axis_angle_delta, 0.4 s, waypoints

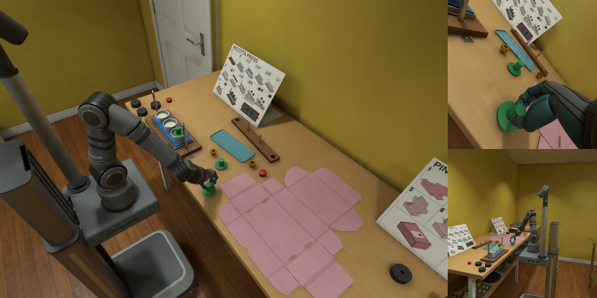R 367 -166 920, 0 0 -100, 99 13 0, 17, tips 13 25 104, 20 54 105, 6 55 105. Base. Camera 42 -739 1780, 41 58 -71, 82 -58 0

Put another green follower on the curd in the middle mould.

position: -0.6 3.5 5.6; rotation: 0.21 -0.07 0.98 0.5; gripper: 0.3; thumb: 0.1 1.0 -0.3; index: -0.1 -0.6 -0.2; middle: 0.0 -0.6 -0.2
base: 0.0 0.0 0.0
